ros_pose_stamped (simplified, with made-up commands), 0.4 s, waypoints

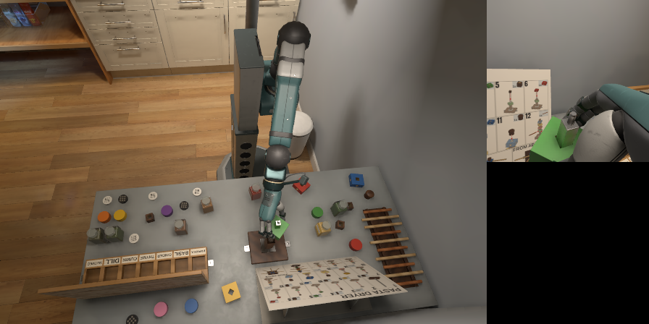R -77 -660 283, 29 -36 -89, -70 -71 6, 52, tips 15 11 124, 21 78 126, 4 78 125. Base. Camera -239 -894 1115, 9 50 -86, 99 -11 3
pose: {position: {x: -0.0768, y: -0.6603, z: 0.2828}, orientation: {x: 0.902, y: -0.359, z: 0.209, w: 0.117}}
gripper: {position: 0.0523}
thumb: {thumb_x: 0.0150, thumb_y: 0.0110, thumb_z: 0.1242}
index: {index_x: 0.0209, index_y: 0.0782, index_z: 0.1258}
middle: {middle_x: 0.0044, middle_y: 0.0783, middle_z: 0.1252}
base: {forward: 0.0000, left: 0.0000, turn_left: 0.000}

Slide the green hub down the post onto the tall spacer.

pose: {position: {x: -0.0766, y: -0.6599, z: 0.2028}, orientation: {x: 0.902, y: -0.358, z: 0.210, w: 0.117}}
gripper: {position: 0.0383}
thumb: {thumb_x: 0.0162, thumb_y: 0.0258, thumb_z: 0.1231}
index: {index_x: 0.0207, index_y: 0.0683, index_z: 0.1246}
middle: {middle_x: 0.0044, middle_y: 0.0735, middle_z: 0.1243}
base: {forward: 0.0007, left: 0.0000, turn_left: 0.000}
